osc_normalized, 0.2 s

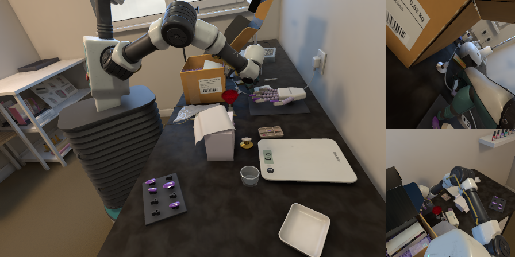R 590 -365 771, 19 -5 -98, 40 92 3, 62, tips 15 -6 125, 15 100 126, 6 44 74, -10 40 66, -21 39 60. Base. Camera -5 -1057 1195, 31 78 -55, 87 -46 -16

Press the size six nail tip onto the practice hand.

[-0.035, -0.006, -0.006, -0.012, -0.013, 0.010, -0.29, 0.000, 0.000, 0.000, 0.000, 0.000, 0.000, 0.000, 0.000, 0.000, 0.000, 0.000, 0.000, 0.000, 0.000, 0.000, 0.000, 0.000, 0.000]
